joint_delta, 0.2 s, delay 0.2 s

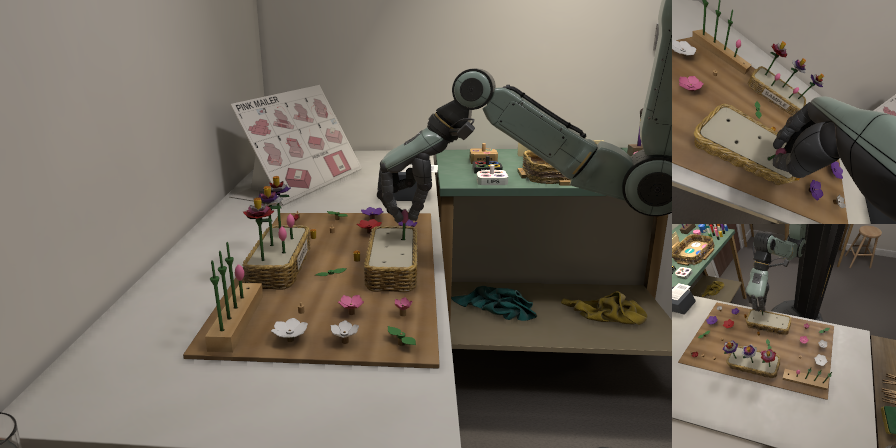R joints -21 -3 126 6 -86 -9, 475 199 892, 0 0 -100, 85 53 0, 7, tips 19 42 149, 31 68 150, 8 68 150, -14 50 71. Torso joints 664. Base. Camera -197 1060 1261, 67 -66 -34, -72 -70 -4

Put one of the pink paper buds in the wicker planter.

R499493485499524498493t501506498i499497499m500498499r500500500 B500500500
